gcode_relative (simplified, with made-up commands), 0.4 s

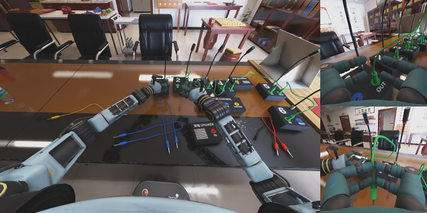R 598 -101 162, 88 46 -10, 46 -89 -1, 0, tips 19 -8 110, 19 8 110, -19 9 109, -19 -8 109. L 710 12 105, 79 -61 -4, -61 -78 -13, 24, tips 19 20 109, 19 -20 109, -19 -21 109, -19 21 109. Base. Head 4 50. Camera 131 4 528, 64 5 -77, 7 -100 0

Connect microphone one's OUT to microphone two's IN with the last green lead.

T1 G91 G1 X-0.5 Y0.8 Z0.8
T2 G91 G1 X-25.5 Y19.8 Z6.3 A-0.4 B0.2 C-0.3 S24.4
